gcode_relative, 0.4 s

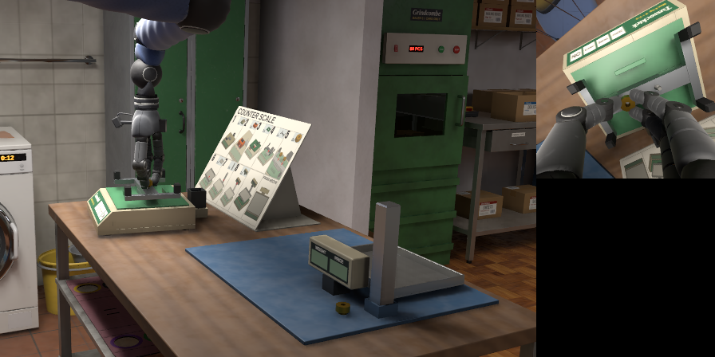R 695 127 117, 0 0 -100, 65 76 0, 11, tips 0 -18 176, 15 15 177, -15 16 177. Base. Camera 44 -1461 493, 52 82 -21, 85 -53 3

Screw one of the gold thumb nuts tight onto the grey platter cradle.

G91 G1 X-0.1 Y2.6 Z-0.3 A0.3 B-0.1 C-39.5 S0.0
